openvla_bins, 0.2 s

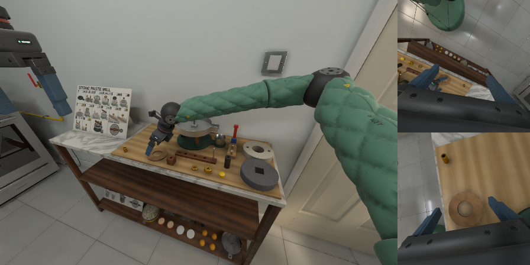R -205 62 634, -49 65 58, 32 -49 81, 110. L -322 -48 259, 0 86 51, -100 -3 5, 110. Camera 446, 0 -86 -51

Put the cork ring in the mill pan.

128 130 129 128 128 128 255 128 128 128 128 128 128 255
